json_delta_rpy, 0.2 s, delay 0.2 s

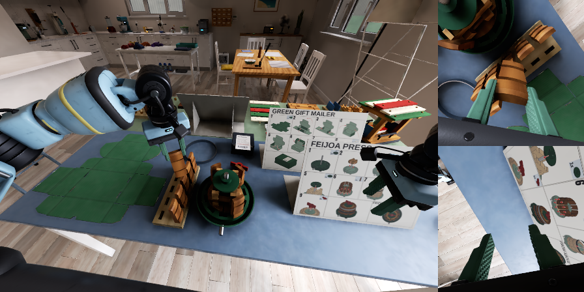R 419 -375 220, 0 -1 -100, 98 -22 0, 48. L 484 183 264, 1 -1 -100, -56 83 -1, 39. Base. Camera 183 10 587, 73 9 -67, 12 -99 0

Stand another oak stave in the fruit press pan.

{"left": {"position": {"x": -28.3, "y": -31.0, "z": -11.8}, "rotation": {"roll": 0.6, "pitch": 0.0, "yaw": -23.4}, "grip": 0.23}}
